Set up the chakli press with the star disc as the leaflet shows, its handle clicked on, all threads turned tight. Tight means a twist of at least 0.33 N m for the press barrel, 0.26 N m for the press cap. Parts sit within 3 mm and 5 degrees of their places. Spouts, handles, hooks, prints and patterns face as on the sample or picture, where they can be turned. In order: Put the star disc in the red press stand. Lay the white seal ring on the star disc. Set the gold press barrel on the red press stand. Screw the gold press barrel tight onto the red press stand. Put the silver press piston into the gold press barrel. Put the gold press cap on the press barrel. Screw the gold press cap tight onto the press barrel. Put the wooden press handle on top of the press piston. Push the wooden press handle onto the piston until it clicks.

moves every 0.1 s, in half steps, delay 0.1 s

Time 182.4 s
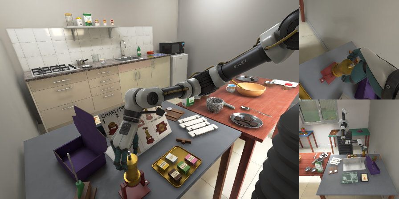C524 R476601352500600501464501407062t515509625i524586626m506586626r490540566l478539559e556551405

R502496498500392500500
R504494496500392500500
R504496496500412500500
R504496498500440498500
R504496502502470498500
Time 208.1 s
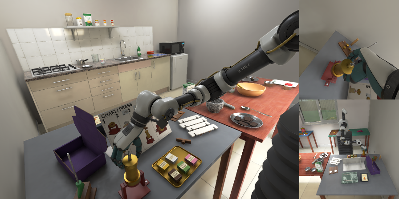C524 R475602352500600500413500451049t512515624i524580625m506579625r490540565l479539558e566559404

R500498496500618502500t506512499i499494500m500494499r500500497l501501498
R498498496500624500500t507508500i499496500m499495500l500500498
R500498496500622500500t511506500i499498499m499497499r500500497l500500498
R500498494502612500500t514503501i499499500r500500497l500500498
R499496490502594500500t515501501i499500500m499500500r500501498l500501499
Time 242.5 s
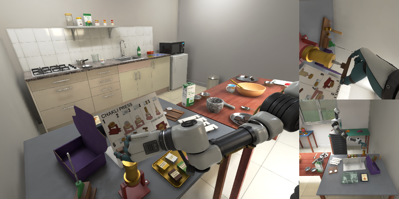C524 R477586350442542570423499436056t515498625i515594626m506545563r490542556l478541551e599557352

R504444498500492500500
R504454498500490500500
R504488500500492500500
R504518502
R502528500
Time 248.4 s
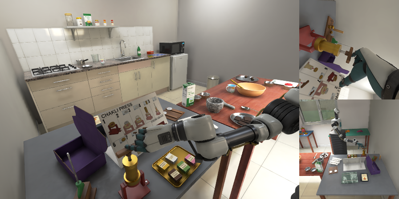C524 R486588361436540565427495431068t515491624i511604624m506544574r490540566l478539559e610568362

Ri514495503
Ri514494503
Ri514492503
Ri514491503
Ri514490503
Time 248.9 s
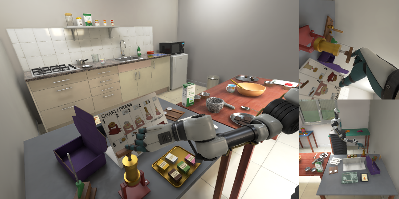C524 R486588361436540565427494432067t515491624i513604624m506544574r490540566l478539559e610568362

R502522502i514489504
R504512502i514488504
R506500500i513486504
R506492498i511486503
R504484494i509487503
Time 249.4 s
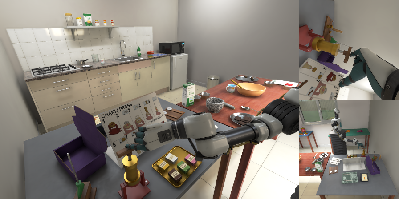C524 R486586361436541565427495432065t515491624i519600626m506544574r490540566l478539559e610568362

R497480488i507489502
R484484473
R467490456i501496500
R461500446i499500500
R463510452i497504500
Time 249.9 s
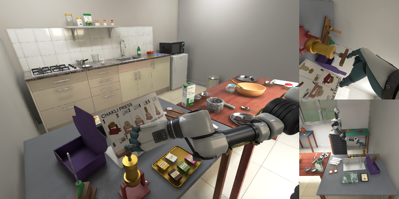C524 R482583357438542566427498432059t515491624i526587628m506544574r490540566l478539559e606565357

R476520471i496505499
R491528486i497506499
R500522496i495509498
R504510500i495511498
Ri496511497
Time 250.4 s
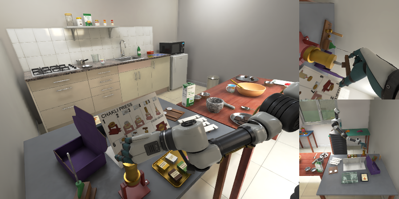C524 R477588350438542566427499432063t515491624i518595627m506544574r490540566l478539559e600558353

Ri496508497
Ri498504499
Ri499502499
hold
hold
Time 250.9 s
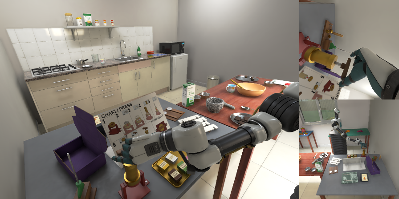C524 R477588350438542566427499432067t515491624i514603624m506544574r490540566l478539559e600558353

hold
hold
Rt500506500i500492501
hold
hold
Rt500501500i501499500
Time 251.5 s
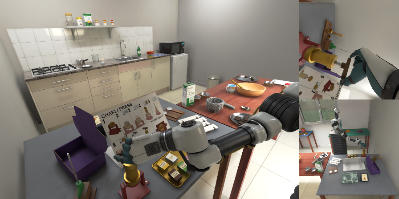C524 R477588350438542566427499432059t515495624i515596625m506544574r490540566l478539559e600558353

Rt500507501i501494501m500500499r500500499
Rt500513502i501488502m500500497r500500497l501500498
Rt500516502i500484502
Rm500500497r500500497l501501497
Rt500516501i500484501m500500497r500500497l501501497
R504492500t501516501m500500497
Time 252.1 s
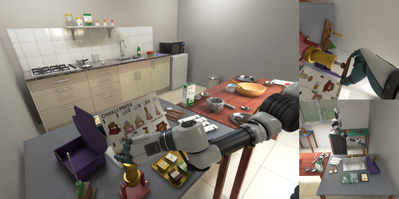C524 R477588350438542566427499432057t515497624i515595626m506544571r490540563l479539557e600558353

R504488500m500500497r500500497l500500498
R504486498m500500497r500500497l500500498
R504488498
Rm500500497r500501497l500501498
hold
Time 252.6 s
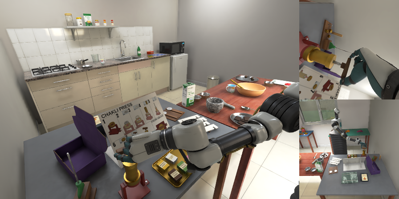C524 R477587350438542566427499432057t515497624i515595626m506544566r490540559l479540553e600558353

hold
R502502500t500517501m500501498r499501499l500501499
R502506500
R504504500
Ri501484501r500502499
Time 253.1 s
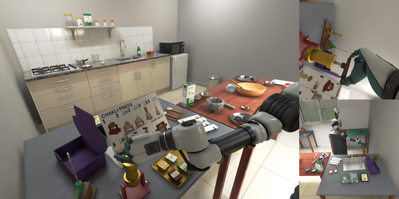C524 R477588350438542566427499432058t515497624i515595626m506545563r490541557l478541552e600558353

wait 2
Rt500508501i500492501r499500500
Rt500501500i499500500r500499500
Rt500498500i500502500
R502496498t500496500i500504500
Rt500493499i501507499m500499503r500499502l500499501
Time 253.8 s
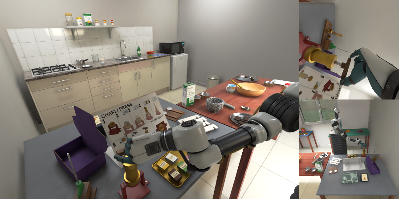C524 R477588350438542566427499432060t515496624i514597625m506545563r490542556l478542551e600558353

Rm500500506r500497503l500499504
R504496500m500500506r500499506l500499503
Rt500499500m500500506l501498504
Rm500499505r500500504l501499504
Rm500499504l501499504
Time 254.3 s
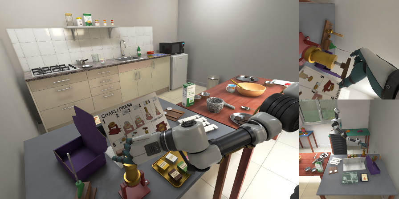C524 R477588350438542566427499432070t515489623i515603624m506544570r490540561l478540555e600558353

Rm500500503r500500502
Rr500500502l500500502
Rr500500502
Rr500500502
R502496500500506500500
R498496498500518500500
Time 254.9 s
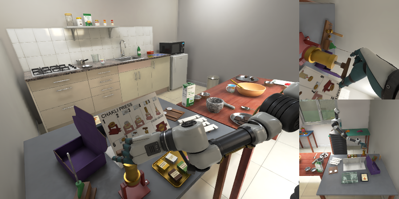C524 R477588350438542566427499432069t515489623i515604624m506544574r490540565l478539560e600558353

R496496496500526500500
R496496496500530502500
R500498498500524502500
hold
R504494500500504500500
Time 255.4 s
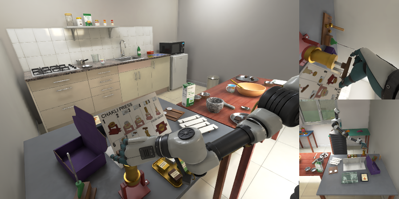C524 R476589350451541577415499447069t515489623i515604624m506544574r490540566l478539560e594550348

R504494500
hold
hold
Rt500504501i500492501
hold
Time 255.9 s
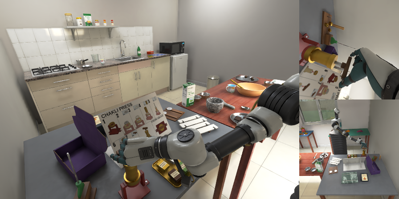C524 R476589351453542578414499448069t515489623i515603624m506544574r490540566l478539560e593548348

Rt500507501i500492501
Ri500495500
Rt500504500i500495500
Rt500503501i500496501
Rt499512502i500489501m500500497r500501498l501500498
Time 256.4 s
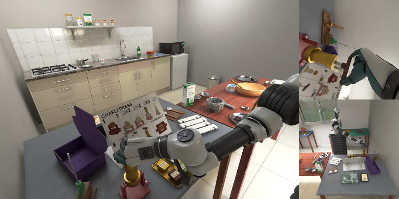C524 R476589350453542578414499448058t516495624i515594625m506544574r490540566l478539560e593548348

Rt500520502i501481501r500500497
Rt500521502i501479501m500500497l501500497
Rt501521501i501479500m500500497r500500497l501500497
Rm500500497r500500497
Rm500500497r500500497l500500498
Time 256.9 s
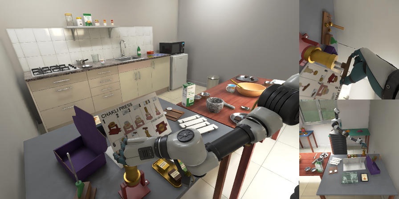C524 R476589350453542578414499448056t515497625i515593626m506544570r490540562l479539556e593548348

Ri501479500m500500497r500500497l500500498
R504492500
R504488500m500500497r500501497l500501498
hold
Rm500500497l500501498
hold
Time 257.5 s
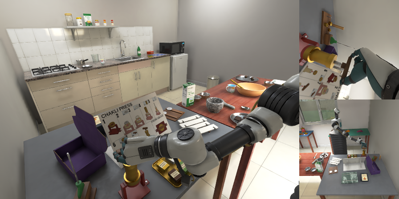C524 R476588351453542578414499448056t516497625i515593626m506544565r490541558l479540553e593549348

Rm500501498r499501499l500501499
hold
R504484500500496500500
R504464500500490500500r500501499l500501499
R506454502500478500500
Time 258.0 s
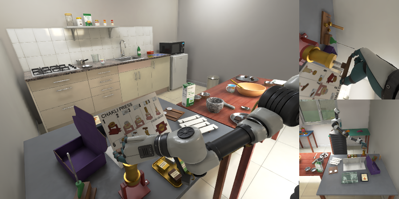C524 R476587351451542577415499447056t516497625i515593626m506545563r490542557l478541552e594550348

R510458501500468500500
R510480503500468500500
R506508502
R502522500
R502518498500498500500
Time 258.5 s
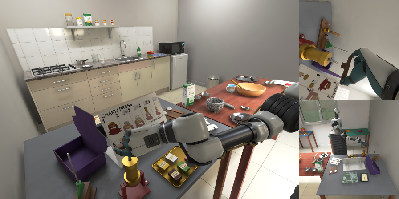C524 R477583351438542566427499432056t516497625i515593626m506545563r490542556l478542551e600558353

hold
hold
hold
R504502500
R504510500
R502516498
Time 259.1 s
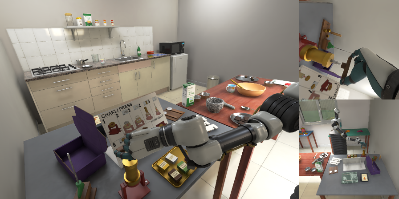C524 R476585351437542565428499431056t516497625i515593626m506545563r490542556l478542551e600559353

R502514498
R504508500
R504500500
hold
hold
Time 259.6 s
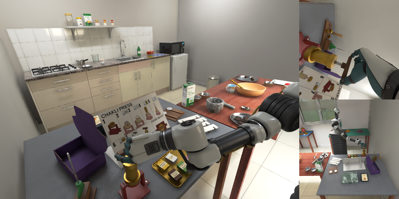C524 R476588351437542565428499431056t516497625i515593626m506545563r490542556l478542551e600558354

hold
Rt499515502i501484501r500501500
Rt500505501i500495501r500501500
Rt500499500i500501500r500499500
Rt501497500i500503500r500499500
Rt500495499i500504500
Rt500494499i500508499m500499505r500499504l500498504
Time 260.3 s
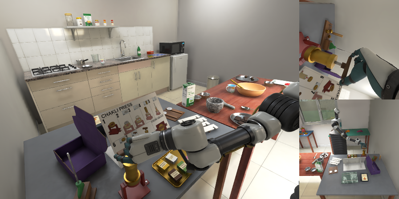C524 R476588351437542565428499431061t516494625i515596626m506545563r490542556l478542551e600558354

Rt499496499m500499506l500499503
Rt499499500m500500506r500499507l501498506
Rm500500506r500499505
Rm500500505r500500504l500500503
Rm500499504r500500502l500500502
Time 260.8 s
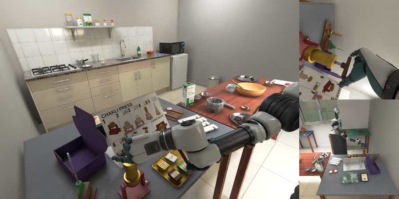C524 R476588351437542565428499431068t515490624i515603624m506544571r490540563l479540557e600558354

Rr500500502l500500502
R504494500m500500501l501499502
R504482500
R504470502
R515464511
R529470522
